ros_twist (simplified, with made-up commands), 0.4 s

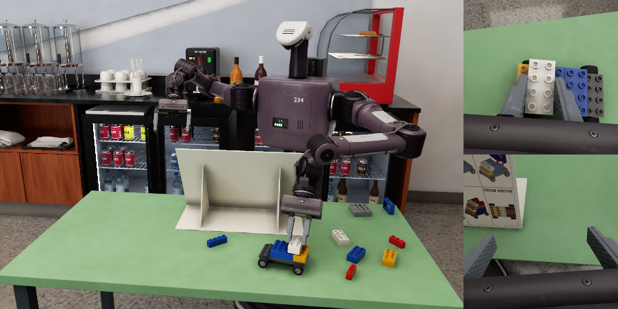R 344 -395 268, 60 28 -75, 46 -89 4, 110. L 617 188 76, 62 7 -78, 10 -99 0, 30. Base. Camera 1603 459 633, -86 -41 -29, -43 90 1

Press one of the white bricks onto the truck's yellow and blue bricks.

right_twist: {linear: {x: 0.000, y: 0.000, z: 0.000}, angular: {x: 0.00, y: 0.00, z: 0.00}}
right_gripper: {position: 0.110}
left_twist: {linear: {x: -0.002, y: 0.000, z: -0.024}, angular: {x: 0.00, y: 0.03, z: 0.00}}
left_gripper: {position: 0.020}
cmd_vel: {linear: {x: 0.000, y: 0.000}, angular: {z: 0.000}}
